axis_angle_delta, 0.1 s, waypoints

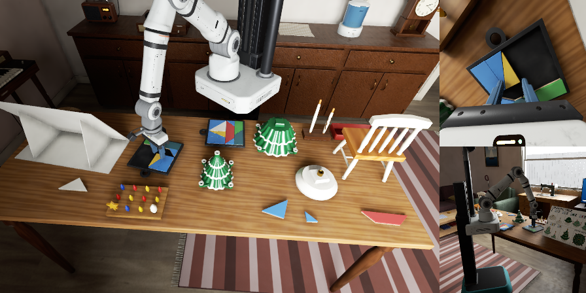R 541 78 36, 0 0 -100, 2 -100 0, 39. Base. Camera 890 721 774, -53 -47 -71, -68 74 2

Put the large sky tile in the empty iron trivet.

position: 0.4 0.9 4.1; rotation: -0.97 0.09 -0.20 0.1; gripper: 7.1
base: 0.1 0.0 0.0
